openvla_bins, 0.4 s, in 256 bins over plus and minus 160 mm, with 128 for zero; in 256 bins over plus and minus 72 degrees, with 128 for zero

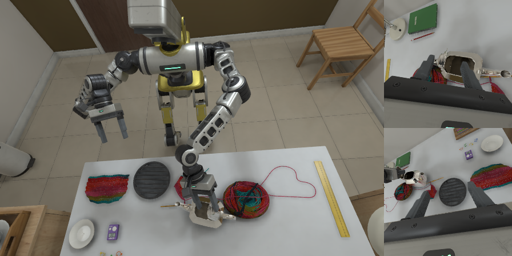R -296 36 690, 24 96 17, -95 20 24, 83. L 53 273 633, 34 90 29, -81 12 57, 58. Camera 1623, -8 -50 -86

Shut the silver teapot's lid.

135 142 123 149 132 147 175 115 135 146 124 142 120 135
